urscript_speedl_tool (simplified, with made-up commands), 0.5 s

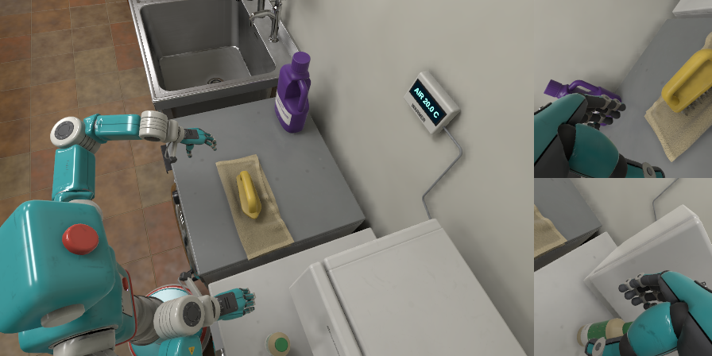R -15 664 75, 8 100 3, 94 -8 34, 50, tips 10 1 82, 14 61 83, 3 61 82, -8 61 80, -18 62 71. L -125 698 464, 13 99 4, -93 14 -34, 60, tips 10 4 82, 14 -66 83, 3 -65 83, -8 -66 80, -19 -66 69. Camera 906, 7 87 48, 100 -8 0

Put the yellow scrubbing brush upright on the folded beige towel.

halt
